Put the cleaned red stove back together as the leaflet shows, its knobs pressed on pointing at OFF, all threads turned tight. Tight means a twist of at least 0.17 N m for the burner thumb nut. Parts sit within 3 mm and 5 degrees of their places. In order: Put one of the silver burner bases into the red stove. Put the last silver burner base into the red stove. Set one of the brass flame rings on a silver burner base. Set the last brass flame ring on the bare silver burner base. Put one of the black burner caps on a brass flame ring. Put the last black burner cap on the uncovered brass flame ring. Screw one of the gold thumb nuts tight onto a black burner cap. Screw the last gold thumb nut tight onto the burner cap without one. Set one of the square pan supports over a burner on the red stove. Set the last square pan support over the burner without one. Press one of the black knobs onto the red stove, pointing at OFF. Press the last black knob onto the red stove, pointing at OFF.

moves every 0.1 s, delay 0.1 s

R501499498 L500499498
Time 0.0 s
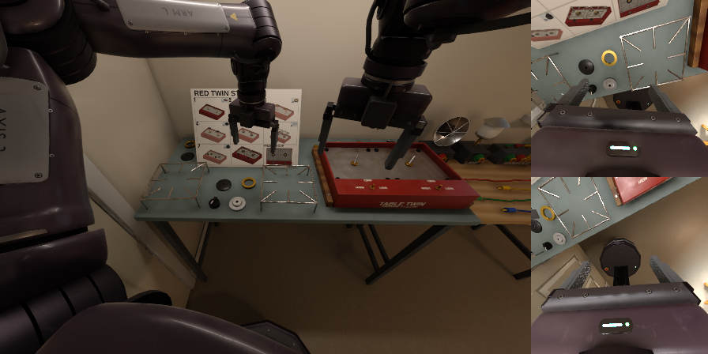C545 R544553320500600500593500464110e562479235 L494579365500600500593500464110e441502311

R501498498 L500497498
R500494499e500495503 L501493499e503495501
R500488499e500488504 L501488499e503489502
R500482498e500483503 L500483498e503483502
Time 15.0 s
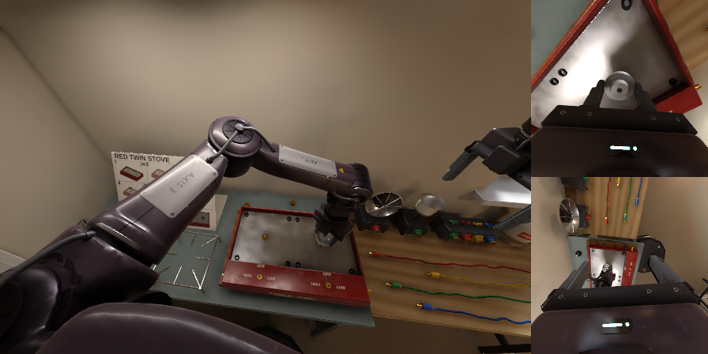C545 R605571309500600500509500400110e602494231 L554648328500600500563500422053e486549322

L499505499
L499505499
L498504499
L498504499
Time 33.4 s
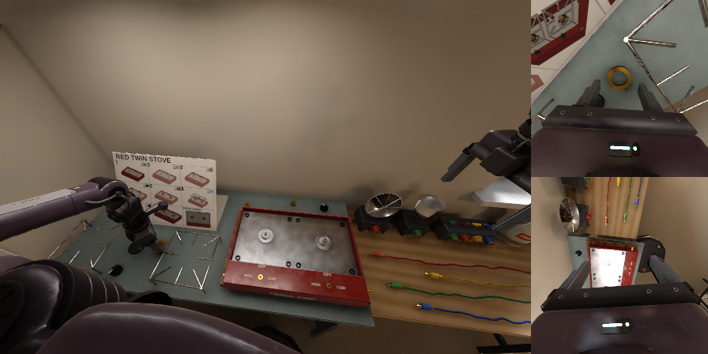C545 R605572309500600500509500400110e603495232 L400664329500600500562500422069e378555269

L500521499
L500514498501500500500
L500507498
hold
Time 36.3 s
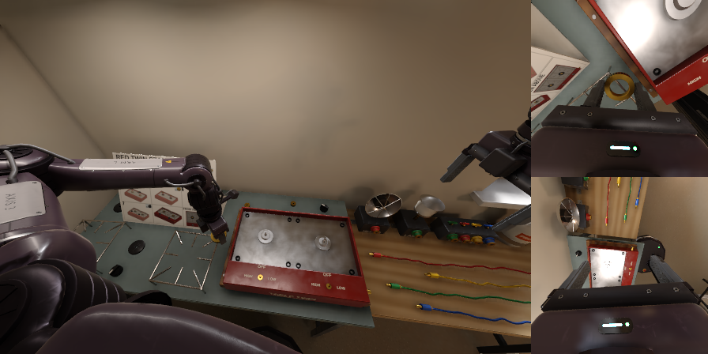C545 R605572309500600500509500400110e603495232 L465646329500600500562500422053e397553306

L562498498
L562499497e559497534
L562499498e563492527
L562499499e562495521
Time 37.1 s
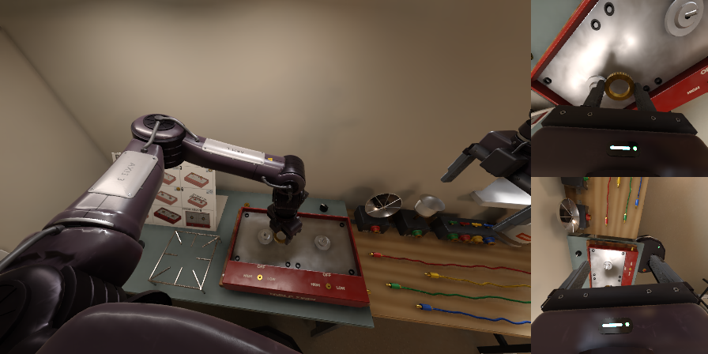C545 R605572309500600500509500400110e603495231 L520646328499600500563500422053e448551330

L560499499e561497491
L558499499
L549503498
L538507498
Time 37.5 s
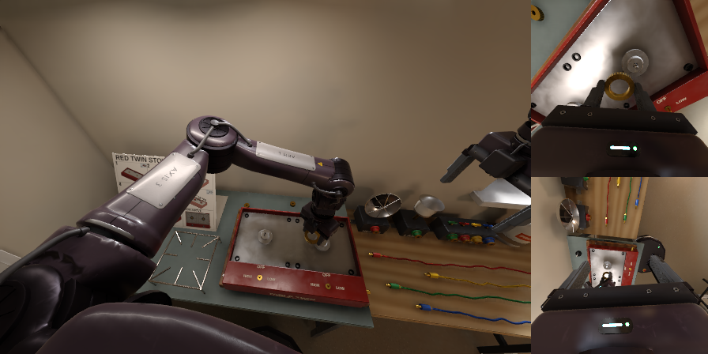C545 R605572309500600500509500400110e602495232 L546647328499600500563500422053e474550327

L521513499
L507516500
L500511501
hold
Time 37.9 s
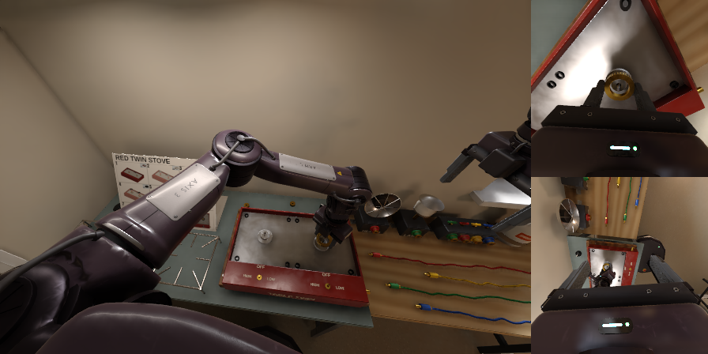C545 R605572309500600500509500400110e602495232 L554653328500600500563500422053e486555322

L498499499
hold
hold
L498500499
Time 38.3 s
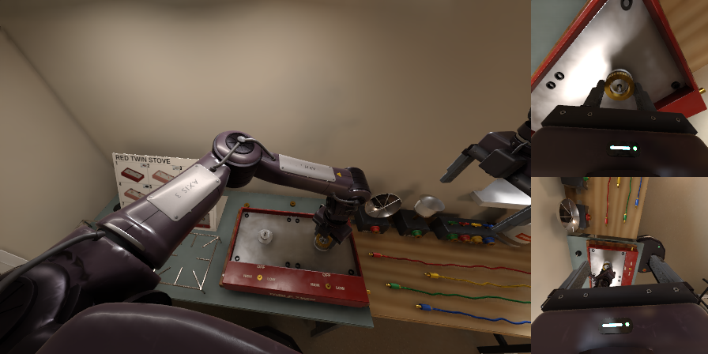C545 R605572309500600500509500400110e602495232 L555653328500600500562500422053e486556322

L498502499
L498503499
L498504499
L499505499
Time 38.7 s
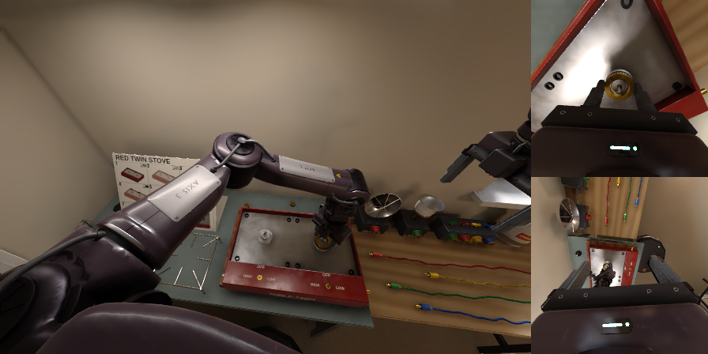C545 R605572309500600500509500400110e602495232 L554655328500600500562500422053e486556322

L499505499
hold
L498501499
hold
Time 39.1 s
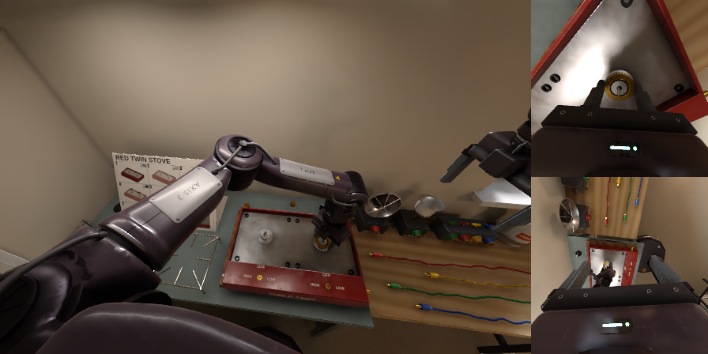C545 R605572309500600500509500400110e602495232 L554657328500600500562500422053e487558321

hold
L498500499500500500511
hold
hold
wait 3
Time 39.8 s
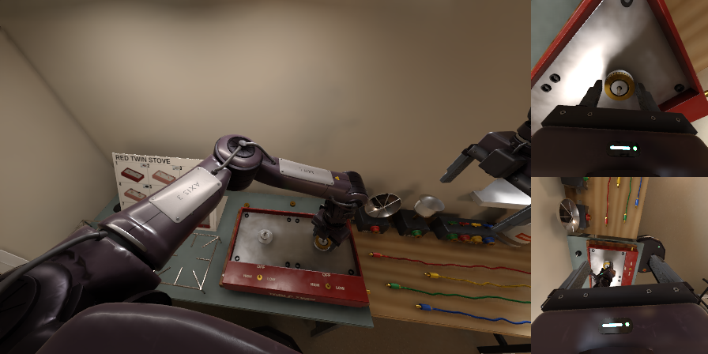C545 R605572309500600500509500400110e602495232 L554657328500600500562500422064e486558322

hold
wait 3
L497499499
hold
hold
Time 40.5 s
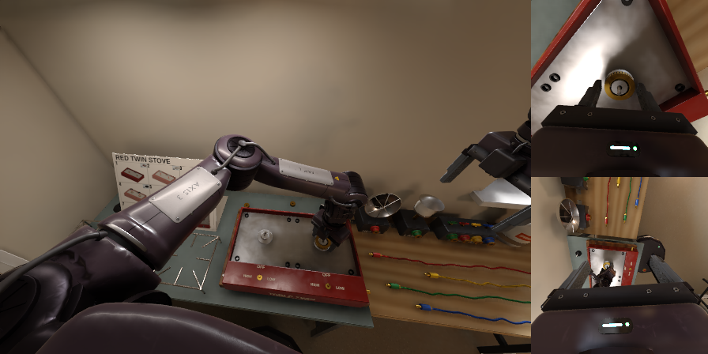C545 R605572309500600500509500400110e602495232 L554657328500600500562500422064e486558322

L498499500
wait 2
Re496505504 L499490499
L499479499
Re498502503 L498465499e498476501
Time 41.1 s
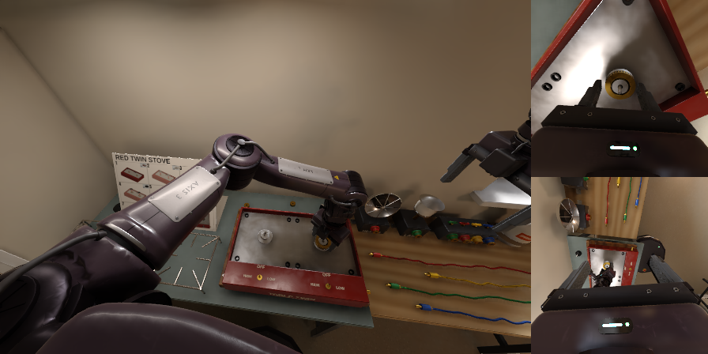C545 R605571309500600500509500400110e602494232 L554654328500600500562500422064e485556322

L498456499e500464499
L499463499e501468497
L499476499e501480497
L499488499e501491498
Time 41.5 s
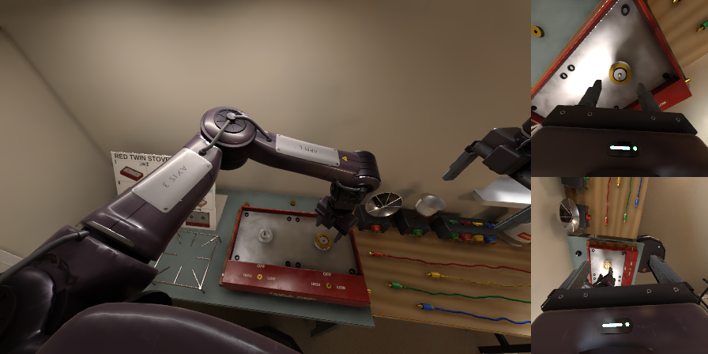C545 R605570309500600500509500400110e602494231 L554638328500600501562500422064e484543323

L498496500
hold
hold
B500501500
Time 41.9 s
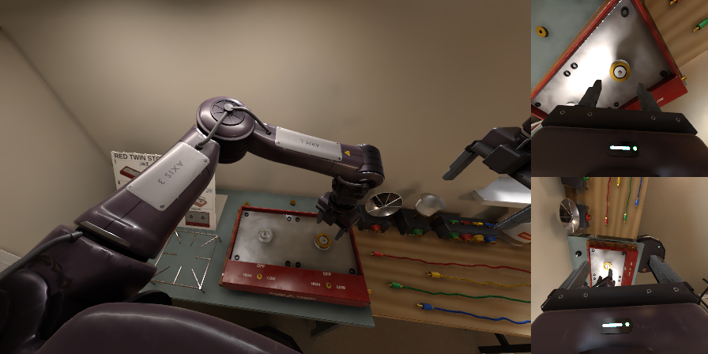C545 R605570309500600500509500400110e601494232 L554635328500600500562500422064e484540322

B498507499
B494518497
B490531495
B487542494
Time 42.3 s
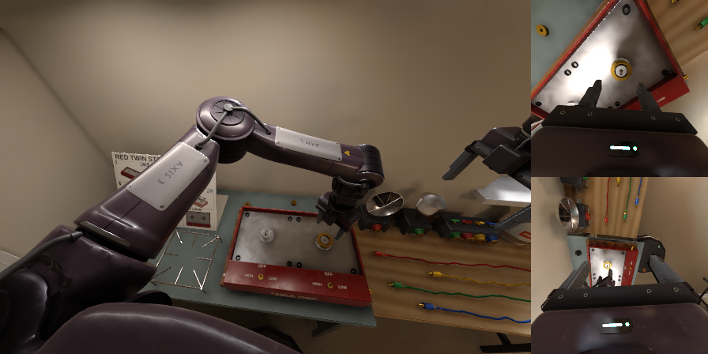C545 R604571309499600500509500400110e599494232 L553635328499600500562501422064e481540322

B485551493
B484556492
B483558491
B483557491
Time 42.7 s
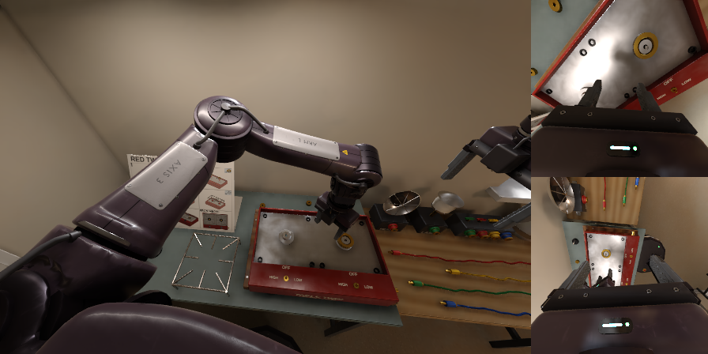C545 R604570309500600500509500400110e601494232 L553634328500600500562500422064e483540323

B484553492
B486546493
B489536494
B493525496
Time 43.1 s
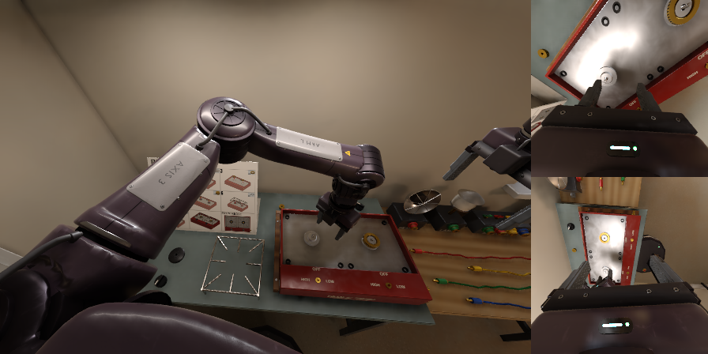C545 R605570309500600500509500400110e603494231 L554634328500600500562500422064e485540322

B497513498
hold
hold
hold
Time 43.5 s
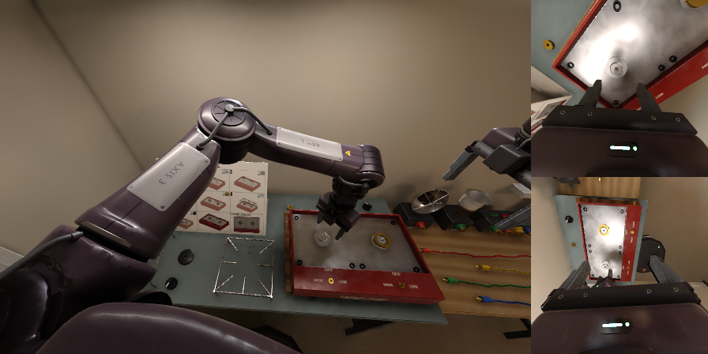C545 R606570309500600500509500400110e603494232 L555635328500600500562500422064e486540322

hold
hold
hold
hold
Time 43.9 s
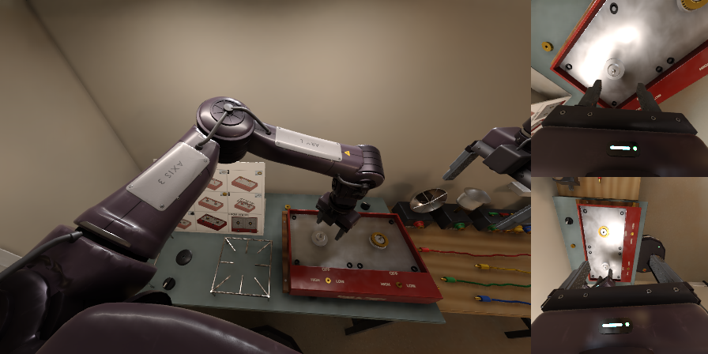C545 R605570309500600500509500400110e601494232 L553635328500600500562500422064e483540322

hold
hold
L497499499500500500504
L487500501
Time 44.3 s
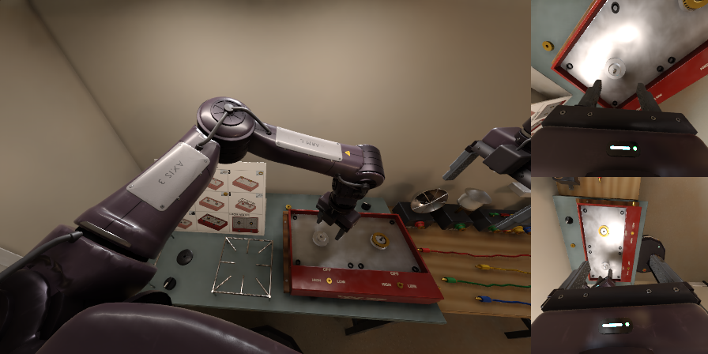C545 R605570309500600500509500400110e602494231 L554635328500600500562500422064e484540322

L475500503500499499500
L461501505500497499500
L451502507501496499500
L443503509501496499500e449497511
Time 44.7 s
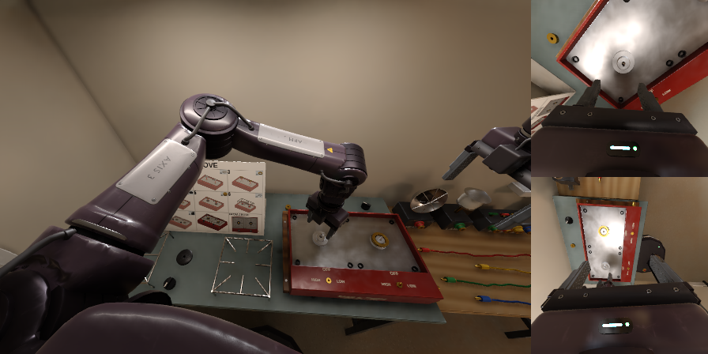C545 R605570309500600500509500400110e601494232 L544635329501600500564500423068e473540326

L439503509501495499500e445496507
L438503508501494499500e441500503
L438503508501494499500e440502498
L438503509501494499500e442501492
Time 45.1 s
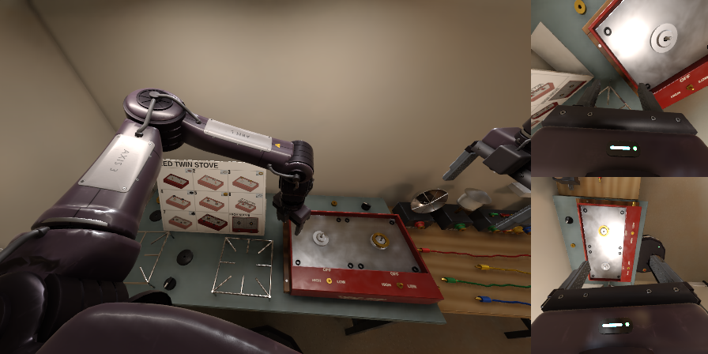C545 R605571308500600500509500400110e602494231 L518637333502600502570500428068e448539329

L438503509501493499500e441501486
L438503509501492499500e442505481
L438503510502492499500e445508476
L438504509502491499500e445509470
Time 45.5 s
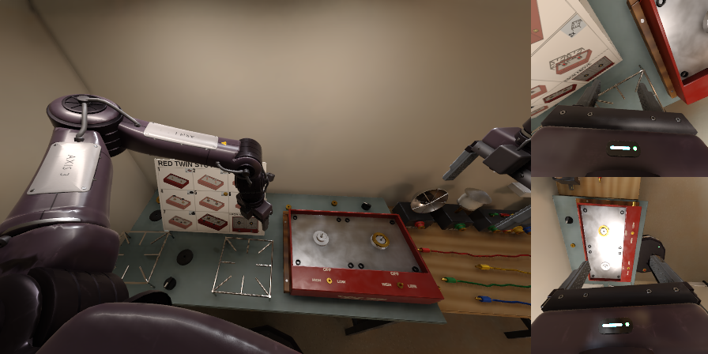C545 R605570309500600500509500400110e602494231 L495638337504600504576500435068e421540323

L438503509502491499500e449510465
L438503509502491499500e455512462
L438503509502491499500
L439503509502491499500
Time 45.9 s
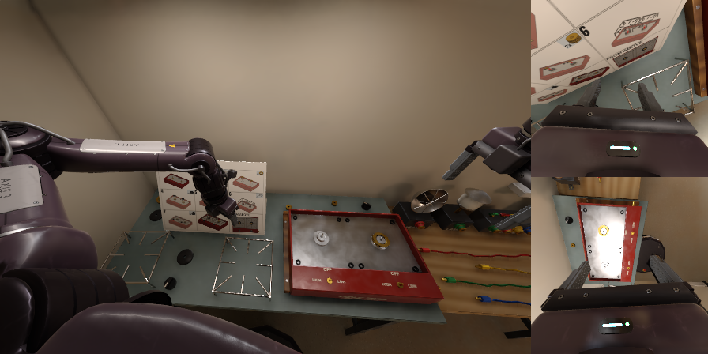C545 R605570309500600500509500400110e602494232 L468639341505600508584500445068e398545307

L439503510503491499500
L438503510503491500500
L438503509502491500500
L439503509502491500500
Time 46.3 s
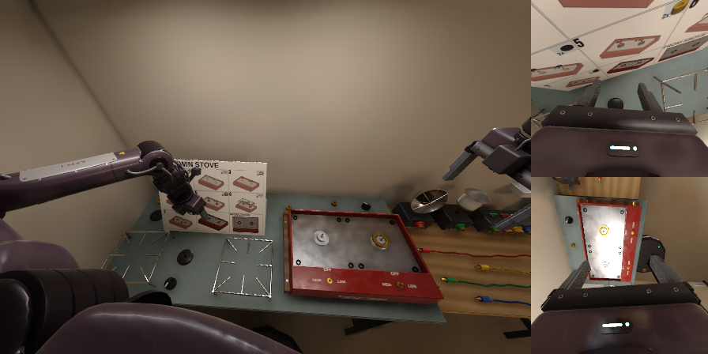C545 R605570309500600500509500400110e603494232 L437642346506599512591500459068e384553286

L439503509503491500500
L439502510503491500500
L439502509503491500500
L439502509503492500500e498505489
